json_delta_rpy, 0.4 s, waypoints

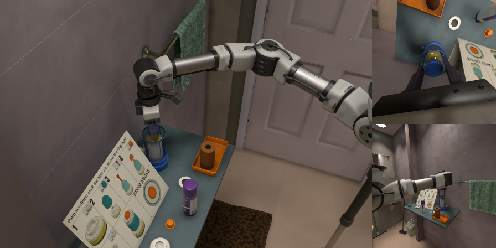R 868 49 177, -2 1 -100, -44 90 1, 51. Camera 514 788 1037, 22 -66 -72, -95 -31 0

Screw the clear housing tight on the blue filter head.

{"arm": {"position": {"x": 0.1, "y": 0.1, "z": 0.0}, "rotation": {"roll": 0.0, "pitch": 0.0, "yaw": -0.6}, "grip": 0.27}}
